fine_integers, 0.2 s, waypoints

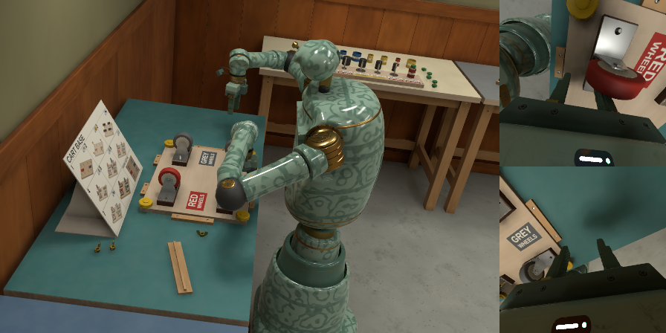R 391 -347 157, 1 0 -100, -30 -96 0, 52. L 325 95 70, -1 -1 -100, 100 0 -1, 44. Base. Camera 307 1670 1073, -1 -86 -50, -99 -6 12
39109,-34667,15749,-31026,4702,-139,5176,32481,9541,7045,22223,22167,-208,4449,0,0,0

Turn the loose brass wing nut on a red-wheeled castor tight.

39133,-34669,15736,-31031,4700,-133,5176,34260,9311,7009,22221,22196,-137,4479,8,-4,-5
